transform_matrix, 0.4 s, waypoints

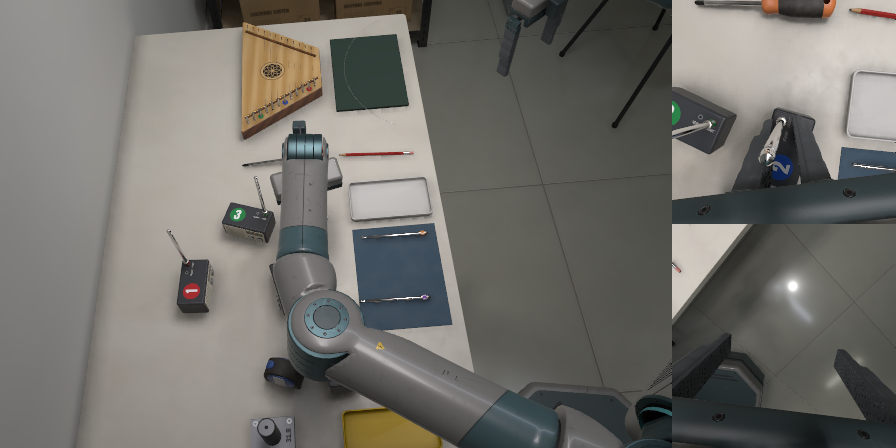R 721 -334 213, 0 0 -100, 0 -100 0, 128. L 806 202 68, 21 -8 -97, -38 -93 0, 22. Camera 227 550 1126, 41 -30 -86, -64 -77 -4
right matrix: 1.000 -0.001 -0.002 0.721 -0.001 -1.000 -0.001 -0.334 -0.002 0.001 -1.000 0.213; gripper: 0.128
left matrix: 0.902 -0.376 0.211 0.806 -0.366 -0.927 -0.085 0.202 0.228 -0.001 -0.974 0.068; gripper: 0.022

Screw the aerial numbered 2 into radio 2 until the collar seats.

right matrix: 1.000 0.000 -0.001 0.721 0.000 -1.000 -0.001 -0.334 -0.001 0.001 -1.000 0.213
left matrix: 0.920 0.325 0.218 0.807 0.316 -0.946 0.075 0.196 0.230 0.000 -0.973 0.072
